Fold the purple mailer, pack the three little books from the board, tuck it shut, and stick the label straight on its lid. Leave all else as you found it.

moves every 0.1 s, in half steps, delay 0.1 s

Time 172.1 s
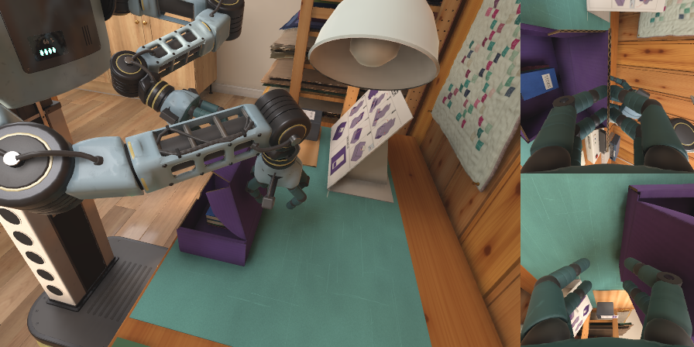C536 R519599366509593536403500523045t518469631i519531631m481531631r481469631e443554318 L489579383585548479546412489000t519508628i519495628m481495628r481508629e484530455

R489500502 L483542504502500501500t500486493i500522486m500523485r500478487
R485498505 L486532503t500496498i500509495m500509495r500492497
R484500506 L489528502503500507500t500502501i500501499m500501499r500502501
R481500507 L489528502505500508500t500504501i500499499m500499499r500504501
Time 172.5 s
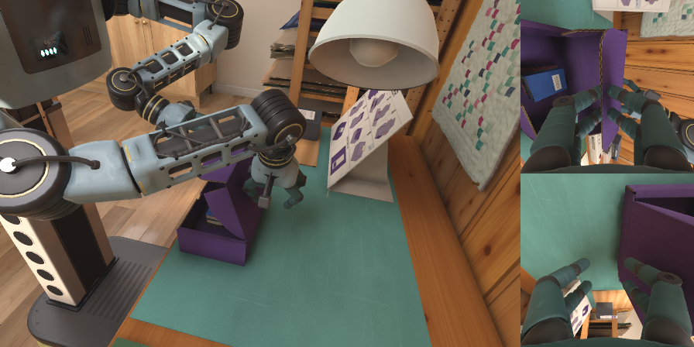C536 R517599367509593536403500523045t518469631i519531631m481531631r481469631e442555317 L486585384586546479545411490000t519507627i519492630m481492630r481507628e483535453

R480502506 L489530502505500510500t500501500i500502498m500502498r500501500
R472504511 L483538504505500515500t500502500i500500498m500500498r500502500
R466506512e484506485 L480542506505498518500t500504501i500496499m500495499r500504501
R472504511 L483536504505498515500t500507502i500494500m500493500r500506502
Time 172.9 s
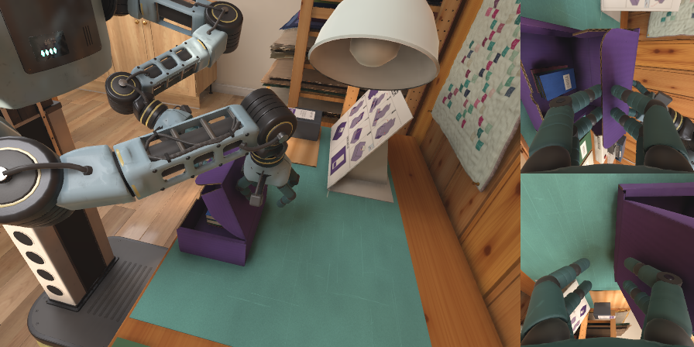C536 R513599368509593536403500523045t518469631i519531631m481531631r481469631e440557315 L484590384584551479549414488009t519513629i519488630m481488630r481513629e482537452

Lt500507502i500493500m500493500r500506502
L500510500501500506500t500507502i500494501r500506502
Ri500502500 Lt500502501i500497501m500498501
Ri500503500 Lt500499500r500505502
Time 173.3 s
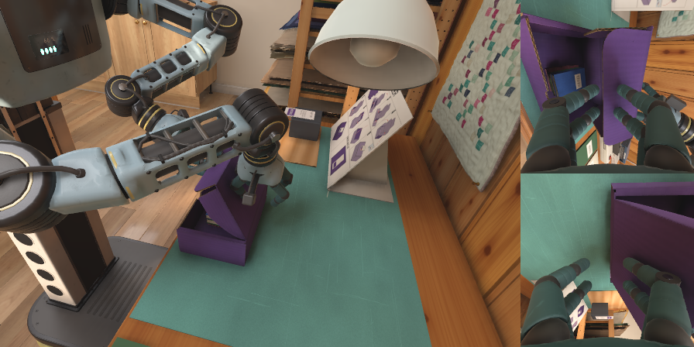C536 R511600369508593536403500523044t518469631i519529631m481531631r481469631e439557314 L482593385581555480554417488024t519521631i519481630m481481630r481517630e482539452

R496500502 L502502501502500504500r500505502
R492502505i500504500 L496510502504498512500i500501500m500501500r500501501
R489504510 L492520505507498523500t500494498i500509497m500509497r500491497
R484506514i500504500 L487530506509498530500t500489496i500516494m500516494r500483493
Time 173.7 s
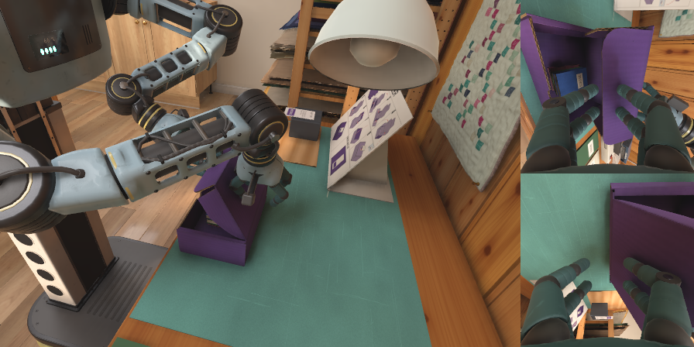C536 R510600369508593537403500523045t518469631i519530631m481531631r481469631e439557314 L481594385579558481557419487023t519520631i519481631m481481631r481520631e482539453

R480510513500498500500i500504501 L484538506510498533500t500489496i500516494m500516494r500481493
R478512512i500502501 L477546507509500534500t500494498i500508497m500508497r500489496
R477514509 L474552507507500533500t500508503i500488504m500488504r500511504
R479516508 L476554508507500530500t500512505
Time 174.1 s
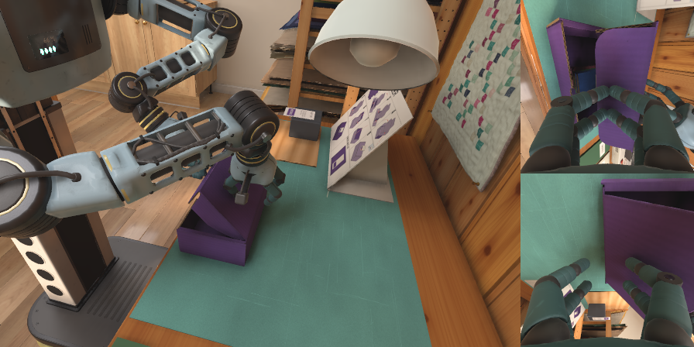C536 R507602371508593537402500522047t518469631i519533631m481531631r481469631e437559313 L477600386567572484570431484000t519509627i519495626m481493627r481507627e481541455

R480516506 L480550506506500528500t500513506
R485512505i500501500 L488534504504500519500t500511504i500494502
L496518502t500509503
R496502502
